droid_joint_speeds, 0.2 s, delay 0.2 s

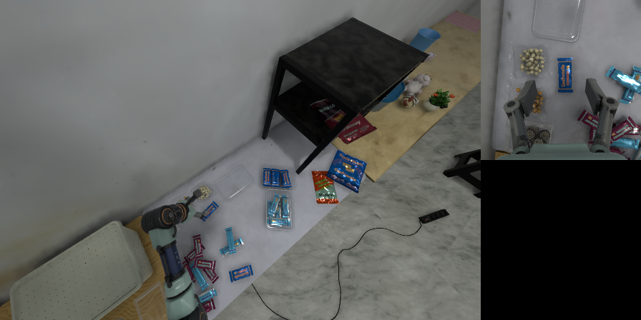R joints -75 -17 123 -22 -94 -120, 155 247 174, 41 9 -91, 20 -98 0, 72. Torso joints 393. Base. Camera 235 49 903, 25 34 -91, 81 -59 0

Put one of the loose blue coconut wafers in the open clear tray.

[0.00, 0.00, 0.00, 0.00, 0.00, 0.00, 0.25, -0.092, 0.000, 0.000, 0.00]
